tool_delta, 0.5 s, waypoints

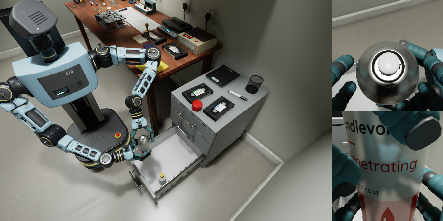R -123 866 437, 90 13 41, 41 0 -91, 54, tips 19 -34 130, 19 36 131, -19 37 131, -19 -36 131. L -129 795 439, 20 77 -60, -95 0 -32, 79, tips 18 48 131, 19 -47 131, -19 -48 131, -19 47 131. Camera 1415, -1 77 63, 100 1 0

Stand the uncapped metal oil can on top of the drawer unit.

R501500500500500500486t500536487i500444470m500443469r500555470 L500500502500500499477t500488500i500512500m500513500r500488500
